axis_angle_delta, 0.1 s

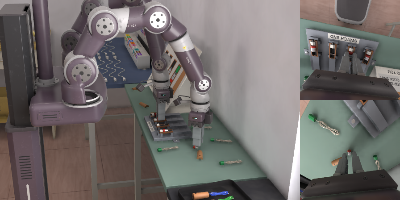R 460 -188 33, 0 0 -100, 57 82 0, 17. L 371 34 42, 0 0 -100, 0 100 0, 11. Base. Camera 34 -1517 722, 17 92 -36, 98 -18 0

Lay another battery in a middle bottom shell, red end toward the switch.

right position: 0.1 0.0 -0.5; rotation: 0.01 0.02 -1.00 3.0
left position: 0.0 0.0 -0.6; gripper: 0.9
base: 0.0 0.0 0.0
